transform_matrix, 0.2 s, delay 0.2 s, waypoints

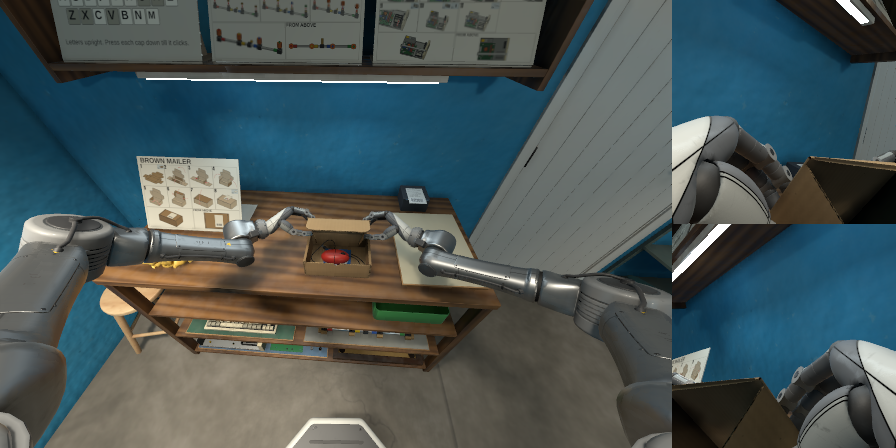R 680 -97 966, 6 88 -47, 88 17 44, 26, tips 15 30 134, 25 74 136, 7 72 135, -12 69 131. L 691 93 968, -4 -88 -47, -86 28 -43, 26, tips 15 -30 134, 25 -73 136, 7 -72 136, -11 -70 132. Base. Head 1 43. Camera 137 1 1506, 73 1 -69, 1 -100 0
right matrix: -0.463 0.884 0.062 0.680 0.442 0.171 0.881 -0.097 0.768 0.435 -0.470 0.966; gripper: 0.026; thumb: 0.015 0.030 0.134; index: 0.025 0.074 0.136; middle: 0.007 0.072 0.135; ring: -0.012 0.069 0.131
left matrix: -0.511 -0.858 -0.044 0.691 -0.388 0.277 -0.879 0.093 0.767 -0.432 -0.475 0.968; gripper: 0.026; thumb: 0.015 -0.030 0.134; index: 0.025 -0.073 0.136; middle: 0.007 -0.072 0.136; ring: -0.011 -0.070 0.132
base: 0.000 0.000 0.000
head: 0.010 0.753

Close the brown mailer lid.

right matrix: -0.682 0.729 0.055 0.658 0.377 0.286 0.881 -0.101 0.626 0.622 -0.470 0.938; gripper: 0.024; thumb: 0.016 0.031 0.134; index: 0.025 0.072 0.135; middle: 0.007 0.070 0.134; ring: -0.011 0.069 0.131
left matrix: -0.724 -0.688 -0.055 0.669 -0.289 0.374 -0.881 0.099 0.627 -0.622 -0.470 0.938; gripper: 0.023; thumb: 0.015 -0.032 0.134; index: 0.025 -0.069 0.135; middle: 0.007 -0.071 0.136; ring: -0.011 -0.069 0.131
base: 0.000 0.000 -0.001
head: 0.009 0.754
